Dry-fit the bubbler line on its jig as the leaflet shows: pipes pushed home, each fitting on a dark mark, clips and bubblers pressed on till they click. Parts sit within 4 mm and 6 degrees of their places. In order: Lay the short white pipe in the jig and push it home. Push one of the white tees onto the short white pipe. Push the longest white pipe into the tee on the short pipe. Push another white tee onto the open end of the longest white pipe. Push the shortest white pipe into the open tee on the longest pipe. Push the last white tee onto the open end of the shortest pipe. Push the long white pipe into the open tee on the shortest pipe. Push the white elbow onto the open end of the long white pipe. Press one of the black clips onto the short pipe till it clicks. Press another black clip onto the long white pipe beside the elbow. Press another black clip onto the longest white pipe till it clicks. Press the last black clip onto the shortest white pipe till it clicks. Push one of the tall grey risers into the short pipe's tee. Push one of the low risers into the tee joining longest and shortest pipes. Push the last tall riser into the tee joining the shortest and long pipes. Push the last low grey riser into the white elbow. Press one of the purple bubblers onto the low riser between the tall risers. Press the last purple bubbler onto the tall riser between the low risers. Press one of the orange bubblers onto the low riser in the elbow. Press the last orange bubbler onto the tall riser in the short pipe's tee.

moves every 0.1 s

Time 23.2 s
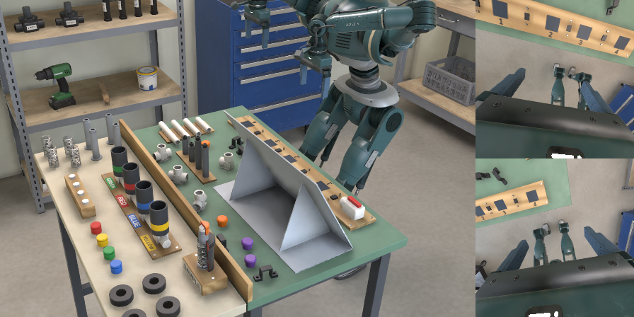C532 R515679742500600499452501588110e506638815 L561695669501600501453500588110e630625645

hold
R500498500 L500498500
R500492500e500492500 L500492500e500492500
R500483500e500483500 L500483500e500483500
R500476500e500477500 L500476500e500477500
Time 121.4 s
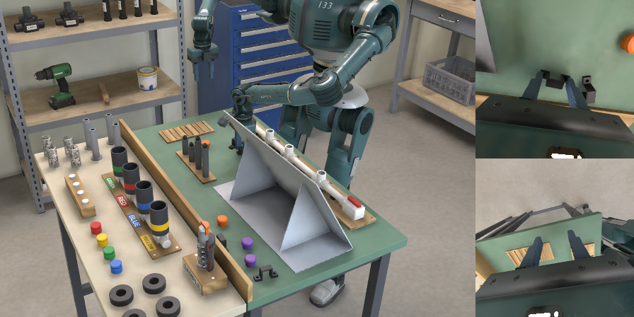C532 R465718745500600500588499547050e481644815 L502749659500600500458500591046e562671619

L500500500500501500460
L500500500500501500460
L500500500500500500460
L500500500500500500463
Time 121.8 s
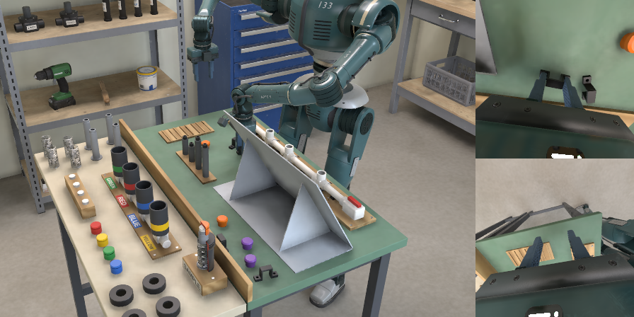C532 R465718745500600500588499547050e481644815 L502749659500600500458500591030e562671619

L500500500
hold
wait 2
L500490500
L502480499500498500500
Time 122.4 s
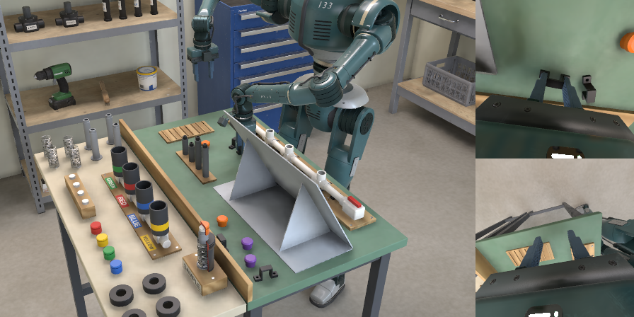C532 R465718745500600500588499547050e481644815 L502748659500600500458500591030e562671619

L509472491500494500500
L518469483500488500500
L529468473500481500500
L538469465500474500500e543482468
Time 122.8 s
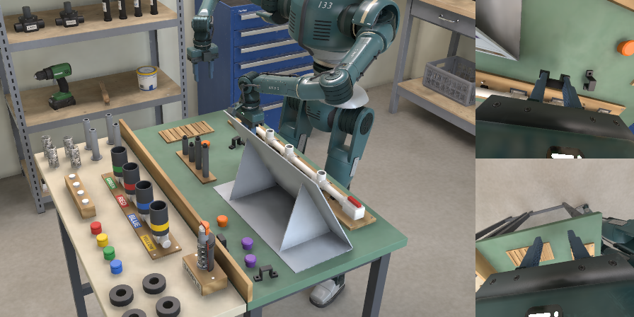C532 R465718745500600500588499547050e481644815 L509735652499600500444500583030e570665610

L543473459500471500500e552483469
L546476457500469499500e556485474
L548482456501468499500e560487479
L549486455500468500500
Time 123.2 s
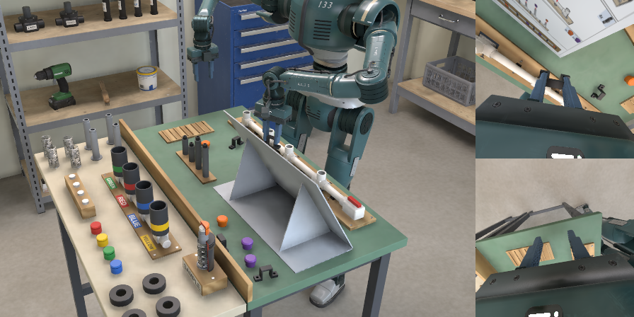C532 R465718745500600500588499547050e481644815 L528725635499600500414499551030e593658599

L549491454500468500500
L549496455500467499500
L549503455500467499500
L549509454500467499500e557490507
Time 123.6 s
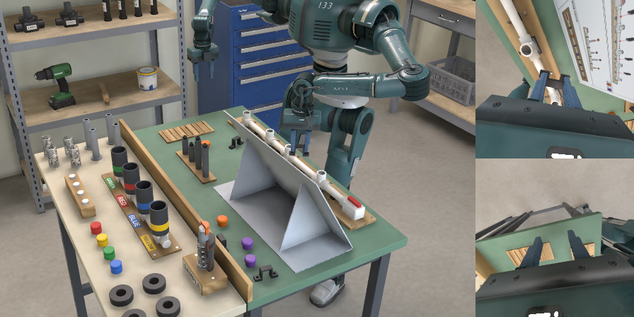C532 R465718745500600500588499547050e481644815 L549723616500600500400500505030e620655597

L548514455500468500500
L546518457500470500500
L539523464500475500500
L530525472499480500500
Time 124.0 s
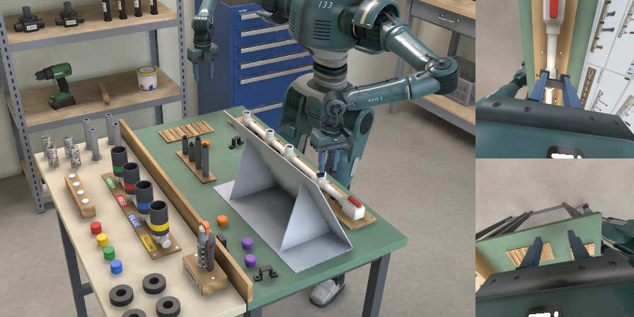C532 R465718745500600500588499547050e481643815 L567730598500600501407500463030e639652602

L518522483499488500500
L509517492500494500500
L503510498
hold
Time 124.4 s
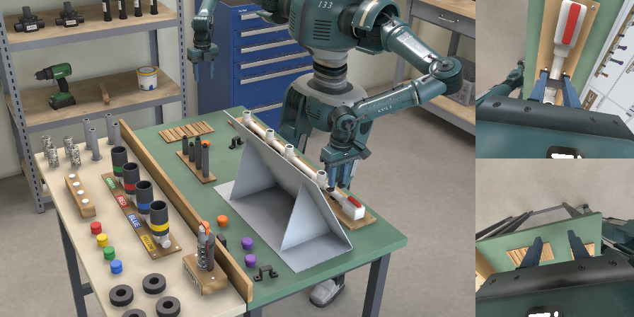C532 R465718745500600500588499547050e481643815 L572737594500600500412500452030e641653603

L499501500
hold
hold
L500500501
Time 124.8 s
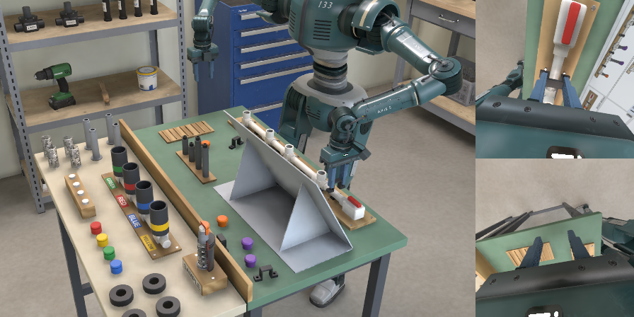C532 R465718745500600500588499547050e481643815 L572738594500600500412500452030e641654603

hold
hold
hold
L499505499
L499511499500501500500
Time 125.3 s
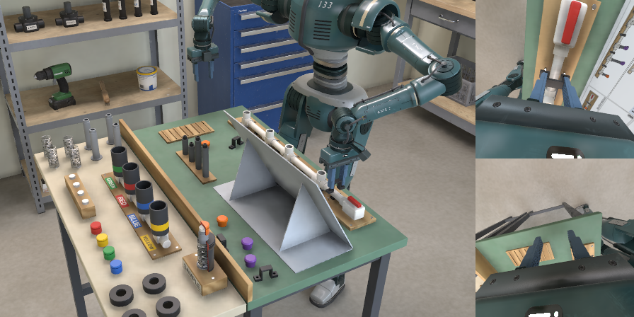C532 R465718745500600500588499547050e481643815 L572739594500600500412500452030e641654603

L499515500
L500515499
L500515500
L500513500
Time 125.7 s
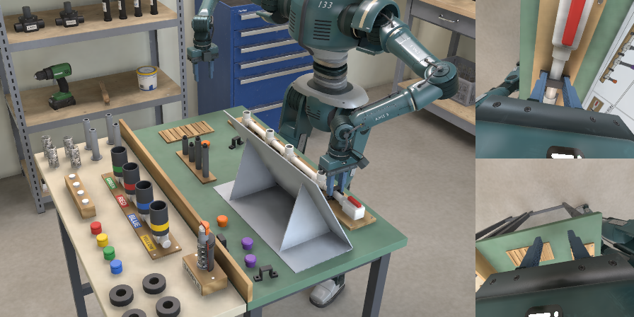C532 R465718745500600500588499547050e481643815 L572745594500600500412500453030e639656602

L500512500
L500510500
L500510500
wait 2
L500506500
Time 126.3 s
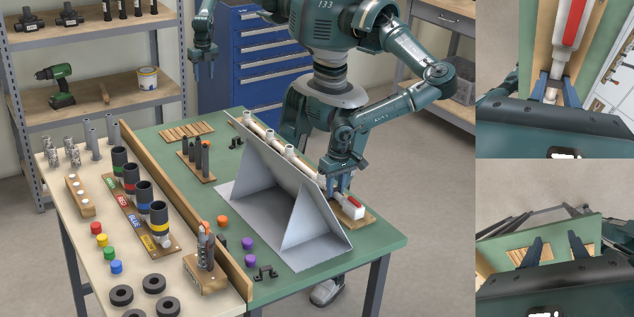C532 R465718746500600500588500547050e481643815 L572746593500600500412500453030e638657602

L500502500
L500500500
L500498500
hold
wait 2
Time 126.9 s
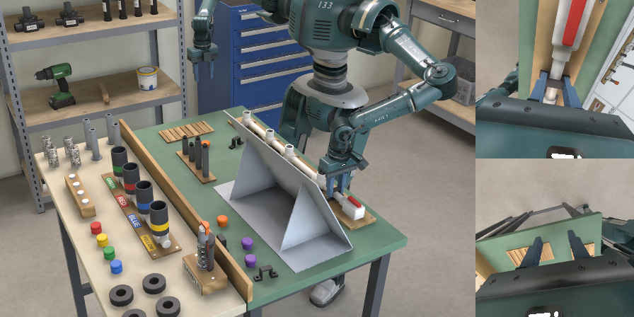C532 R465718745500600500588499547050e481644815 L572746593500600500412500453030e638657602

L500499500
L500500500500500500516
hold
hold
hold
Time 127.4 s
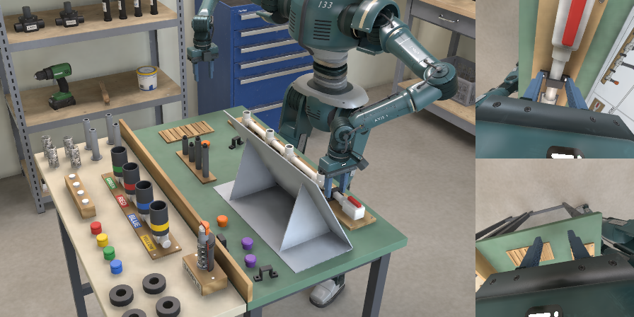C532 R465718745500600500588499547050e481643815 L572746593500600500412500453046e638657602

hold
hold
L500490501e501493499
L498480503500503500500
L489472511500511500500
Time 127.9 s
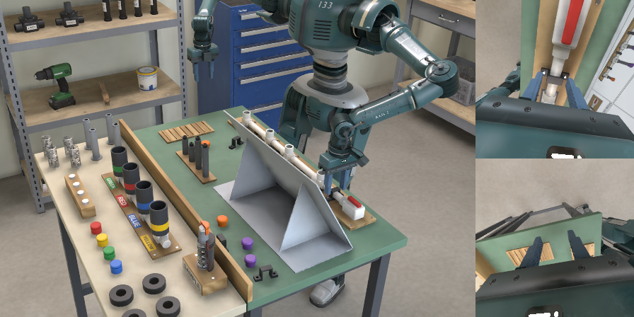C532 R465718745500600500588499547050e481643815 L571742594500600500411500454046e639655602

L480471523500521500500
L469471534500533500500
L461474543500542499500
L457477547500545499500
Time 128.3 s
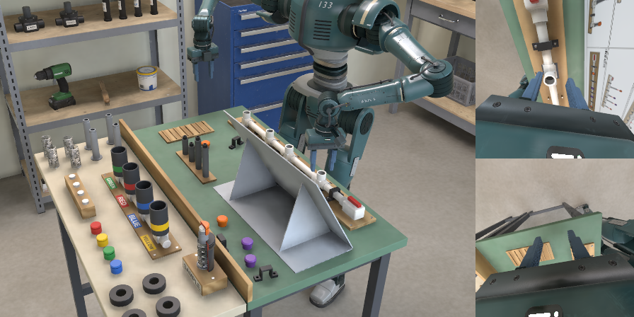C532 R465718745500600500588499547050e481643815 L560730607500600500400500496046e632654599

L457481548500546499500e451501489
L458485548500545500500
L458488548500546500500
L458492548500546499500
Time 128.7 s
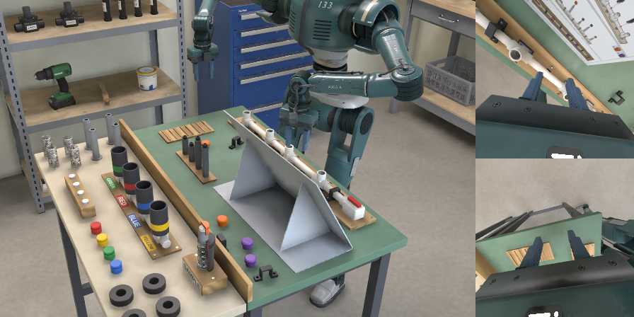C532 R465718745500600501588499547050e481644815 L542723627500600500420500560046e610656596

L457496548500546499500
L457501548501545500500e437503513
L458505547501545500500e439501518
L459509547500546500500
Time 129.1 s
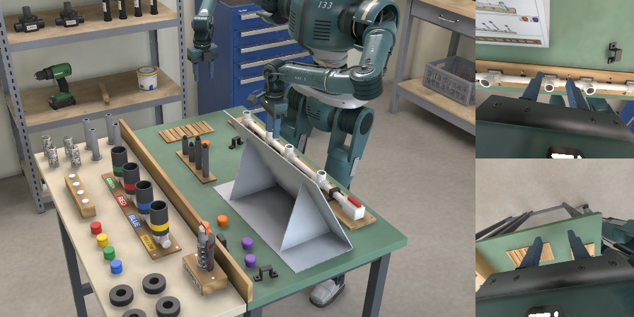C532 R465718745500600501588499547050e481644815 L524723647501600500474500596046e583657601

L458512548500546500500
L458516548500546500500
L459519547500545500500
L464521542500540501500
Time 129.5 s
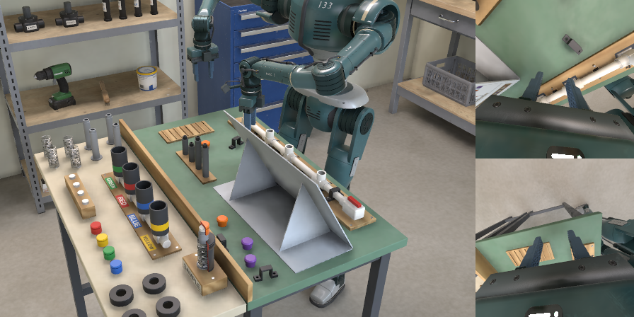C532 R465718745500600500588499547050e481644815 L507729667501600499539500592046e560661616

L469522535501534501500
L479520523501523501500e480507526
L489517511500512500500
L496510503500505500500
